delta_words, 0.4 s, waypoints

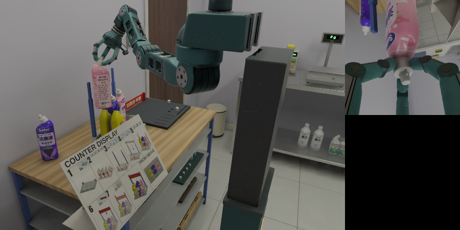R -315 257 1145, -39 69 -61, 39 -47 -79, 24, tips 0 -20 152, 17 10 152, -18 10 151. Base. Camera 718, 1 41 91, 100 -2 0

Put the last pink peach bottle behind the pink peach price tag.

R right 48 up 30 away 77 tipaway 5 cw 25 tipright 2 close 14t500529483i465480472m534479473 B500500500
